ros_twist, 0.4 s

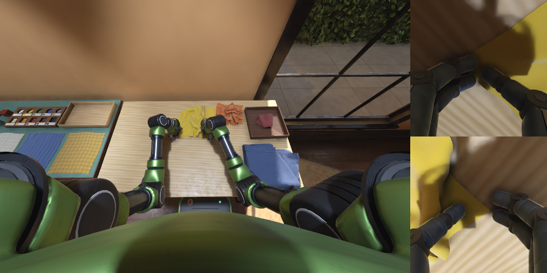R 531 -16 818, -2 -2 -100, -74 -67 2, 29, tips 0 -24 146, 12 23 147, -12 23 147. L 534 193 817, -2 2 -100, 69 -72 -3, 5, tips 0 12 145, 12 -10 146, -12 -10 146. Base. Head 0 62. Camera 97 0 1625, 47 0 -88, 0 -100 0

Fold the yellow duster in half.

right_twist: {linear: {x: -0.039, y: -0.030, z: 0.000}, angular: {x: 0.00, y: 0.00, z: 0.00}}
right_gripper: {position: 0.030}
right_thumb: {thumb_x: 0.000, thumb_y: 0.000, thumb_z: 0.000}
right_index: {index_x: 0.000, index_y: 0.000, index_z: 0.000}
right_middle: {middle_x: 0.000, middle_y: 0.000, middle_z: 0.000}
left_twist: {linear: {x: -0.037, y: 0.011, z: 0.000}, angular: {x: 0.00, y: 0.00, z: 0.00}}
left_gripper: {position: 0.006}
left_thumb: {thumb_x: 0.000, thumb_y: 0.000, thumb_z: 0.000}
left_index: {index_x: 0.000, index_y: 0.000, index_z: 0.000}
left_middle: {middle_x: 0.000, middle_y: 0.000, middle_z: 0.000}
cmd_vel: {linear: {x: 0.000, y: 0.000}, angular: {z: 0.000}}
head: {pan: 0.00, tilt: 0.00}
